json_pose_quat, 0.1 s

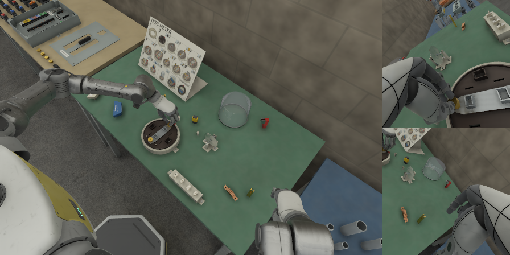R 524 -439 312, 0 0 -100, 87 50 0, 54, tips 11 2 134, 16 99 135, 7 47 80, -11 43 71. L 632 149 75, 3 -6 -100, -34 94 -7, 4, tips 17 -40 132, 24 -60 134, 6 -60 135, -11 -56 131. Base. Camera 229 -372 1044, 39 36 -84, 68 -73 1
{"right": {"position": [0.524, -0.439, 0.312], "rotation": [0.002, -0.500, -0.866, -0.001], "gripper": 0.054, "thumb": [0.011, 0.002, 0.134], "index": [0.016, 0.099, 0.135], "middle": [0.007, 0.047, 0.080], "ring": [-0.011, 0.043, 0.071]}, "left": {"position": [0.632, 0.149, 0.075], "rotation": [0.008, -0.174, 0.984, -0.033], "gripper": 0.004, "thumb": [0.017, -0.040, 0.132], "index": [0.024, -0.060, 0.134], "middle": [0.006, -0.060, 0.135], "ring": [-0.011, -0.056, 0.131]}, "base": [0.000, 0.000, 0.000]}

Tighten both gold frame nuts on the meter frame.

{"right": {"position": [0.525, -0.439, 0.312], "gripper": 0.055, "ring": [-0.011, 0.043, 0.070]}, "left": {"position": [0.631, 0.149, 0.068], "rotation": [0.005, -0.174, 0.984, -0.029], "gripper": 0.000, "thumb": [0.017, -0.049, 0.129], "index": [0.023, -0.054, 0.132], "middle": [0.006, -0.056, 0.133]}}
